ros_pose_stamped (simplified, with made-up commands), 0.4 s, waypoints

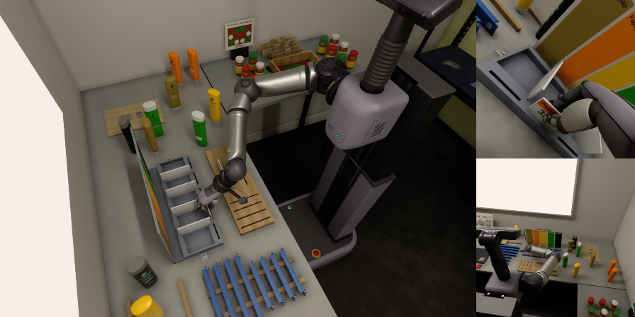R 580 1 33, 5 0 -100, 100 -3 5, 0, tips 13 33 104, 20 43 106, 5 44 105, -9 37 47. Base. Camera 677 472 955, -24 -55 -80, -92 39 1
pose: {position: {x: 0.5804, y: 0.0013, z: 0.0333}, orientation: {x: 0.718, y: 0.695, z: 0.019, w: 0.019}}
gripper: {position: 0.0000}
thumb: {thumb_x: 0.0127, thumb_y: 0.0334, thumb_z: 0.1038}
index: {index_x: 0.0200, index_y: 0.0432, index_z: 0.1057}
middle: {middle_x: 0.0054, middle_y: 0.0442, middle_z: 0.1048}
ring: {ring_x: -0.0086, ring_y: 0.0365, ring_z: 0.0470}
base: {forward: 0.0000, left: 0.0000, turn_left: 0.000}

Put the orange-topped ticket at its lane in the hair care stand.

pose: {position: {x: 0.5807, y: -0.0010, z: 0.0206}, orientation: {x: 0.717, y: 0.696, z: 0.037, w: 0.000}}
gripper: {position: 0.0003}
thumb: {thumb_x: 0.0178, thumb_y: 0.0664, thumb_z: 0.0835}
index: {index_x: 0.0141, index_y: 0.0227, index_z: 0.0944}
middle: {middle_x: 0.0039, middle_y: 0.0294, middle_z: 0.0959}
ring: {ring_x: -0.0085, ring_y: 0.0366, ring_z: 0.0470}
base: {forward: 0.0001, left: 0.0000, turn_left: 0.000}
